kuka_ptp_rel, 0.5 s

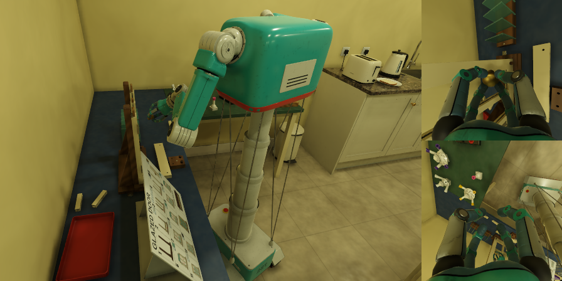R joints 47 78 -38 127 82 -82 -83, 412 -302 1221, 29 15 -95, -76 64 -13, 30, tips 0 -22 123, 22 0 123, 0 22 123, -21 0 123. L joints -6 28 -28 121 -24 -87 134, 375 357 995, 57 47 -67, 31 -88 -35, 21, tips 0 16 123, 18 0 122, 0 -18 123, -16 0 123. Torso joints 675. Base. Camera -631 833 1585, 64 -54 -55, -61 -79 7

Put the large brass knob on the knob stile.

R: PTP_REL {A1 0.11, A2 0.06, A3 0.08, A4 0.01, A5 0.16, A6 -0.09, A7 0.00}
R: GRIP(30.4)
L: PTP_REL {A1 6.01, A2 -7.89, A3 -7.94, A4 -17.36, A5 -23.70, A6 -7.34, A7 8.88}
L: GRIP(5.6)
SET_torso({t1 -1.1})
